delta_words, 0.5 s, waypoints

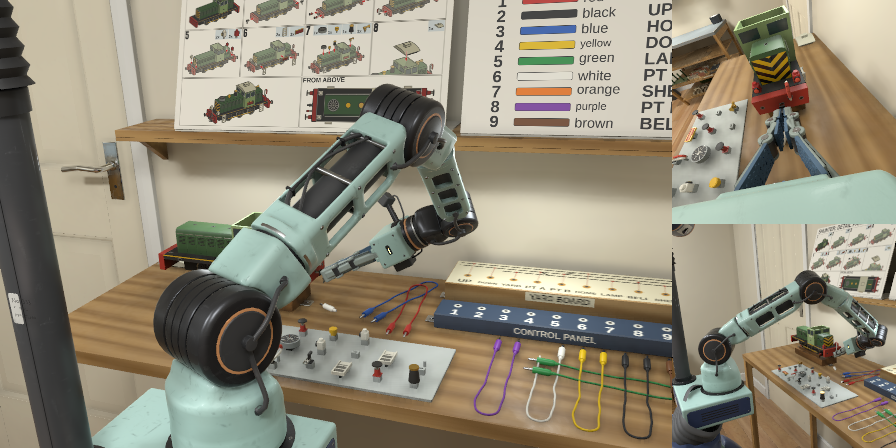R -33 500 1249, -82 48 32, 37 1 93, 3. Base. Camera 1376, -2 31 95, 100 5 0

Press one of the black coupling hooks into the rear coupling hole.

R left 11 away 5 close 3 B500500500
